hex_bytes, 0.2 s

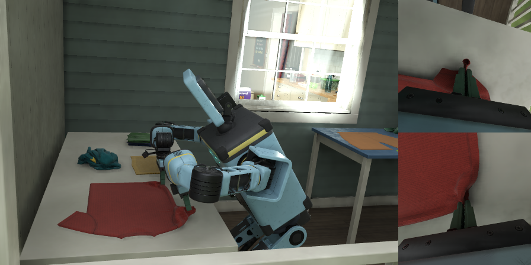R -122 689 1645, 2 100 0, -25 1 97, 3. L 7 668 1356, 30 95 7, 25 0 -97, 3. Base. Camera 1514, 2 26 97, 100 -8 0

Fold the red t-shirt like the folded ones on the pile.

861800787804777801FD17847F76B97E98237FBFFF800800800
